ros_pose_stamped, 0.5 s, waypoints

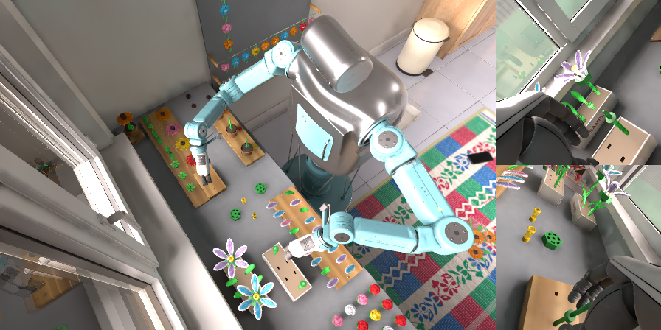R 552 -168 72, -1 0 -100, 51 86 0, 28, tips 15 25 124, 24 68 125, 6 69 125. L 471 312 202, 0 0 -100, -97 25 0, 28, tips 15 -25 124, 24 -68 126, 6 -68 125. Base. Camera 705 420 1248, -24 -40 -88, -82 57 -3
right_pose: {position: {x: 0.5516, y: -0.1679, z: 0.0724}, orientation: {x: -0.267, y: -0.964, z: 0.000, w: 0.005}}
right_gripper: {position: 0.0283}
right_thumb: {thumb_x: 0.0149, thumb_y: 0.0251, thumb_z: 0.1244}
right_index: {index_x: 0.0240, index_y: 0.0682, index_z: 0.1253}
right_middle: {middle_x: 0.0063, middle_y: 0.0685, middle_z: 0.1254}
left_pose: {position: {x: 0.4705, y: 0.3116, z: 0.2024}, orientation: {x: 0.614, y: -0.790, z: 0.001, w: 0.001}}
left_gripper: {position: 0.0278}
left_thumb: {thumb_x: 0.0151, thumb_y: -0.0254, thumb_z: 0.1245}
left_index: {index_x: 0.0238, index_y: -0.0680, index_z: 0.1256}
left_middle: {middle_x: 0.0063, middle_y: -0.0685, middle_z: 0.1253}
base: {forward: 0.0000, left: 0.0000, turn_left: 0.000}

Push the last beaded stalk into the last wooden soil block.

right_pose: {position: {x: 0.5516, y: -0.1679, z: 0.0692}, orientation: {x: -0.267, y: -0.964, z: 0.000, w: 0.004}}
right_gripper: {position: 0.0181}
right_thumb: {thumb_x: 0.0148, thumb_y: 0.0301, thumb_z: 0.1244}
right_index: {index_x: 0.0240, index_y: 0.0632, index_z: 0.1253}
right_middle: {middle_x: 0.0063, middle_y: 0.0635, middle_z: 0.1254}
left_pose: {position: {x: 0.4708, y: 0.3113, z: 0.2024}, orientation: {x: 0.614, y: -0.790, z: 0.001, w: 0.001}}
left_gripper: {position: 0.0276}
left_thumb: {thumb_x: 0.0151, thumb_y: -0.0249, thumb_z: 0.1246}
left_index: {index_x: 0.0237, index_y: -0.0681, index_z: 0.1255}
left_middle: {middle_x: 0.0063, middle_y: -0.0683, middle_z: 0.1252}
